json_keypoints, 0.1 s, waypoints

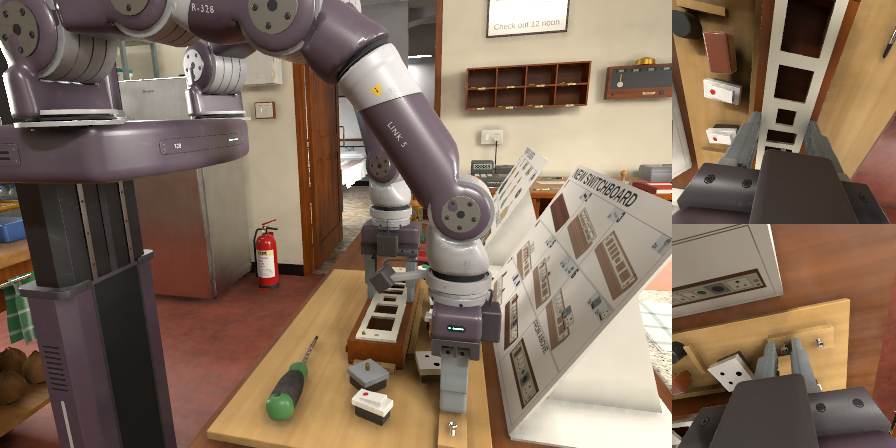R 559 -202 43, 0 -1 -100, -1 -100 1, 20. L 452 36 64, 0 0 -100, -100 0 0, 57. Base. Camera 551 -662 363, -26 93 -24, 96 26 -3
{"right": {"points": [559.6, -201.7, 162.9, 559.6, -182.5, 42.8, 559.2, -222.3, 43.0]}, "left": {"points": [451.6, 35.6, 183.9, 412.9, 35.7, 63.9, 490.2, 35.6, 63.9]}, "base": [0.0, 0.0, 0.000]}

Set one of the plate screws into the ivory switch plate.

{"right": {"points": [559.6, -202.5, 163.0, 559.5, -192.4, 43.0, 559.5, -212.4, 43.0]}, "left": {"points": [450.6, 35.8, 182.7, 417.8, 35.4, 62.4, 485.0, 35.9, 62.9]}, "base": [0.5, -0.5, 0.000]}
